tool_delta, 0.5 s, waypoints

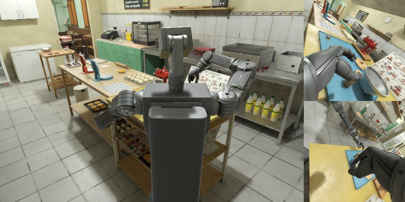R 264 474 1282, 0 100 0, -99 0 13, 5, tips 13 27 104, 13 52 106, 5 37 62, -8 34 55, -18 33 50. L -68 645 1416, 88 18 44, 45 0 -89, 46, tips 13 -10 104, 20 -69 106, 6 -69 105, -8 -33 56, -18 -33 50. Base. Camera 765, -1 42 91, 100 3 0

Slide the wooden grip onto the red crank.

R500500500500500500499t500500500i500500500m500500500l500500500 L462500547500500501500t500500500i500500500m500500500r500500500l500500500 B500500500
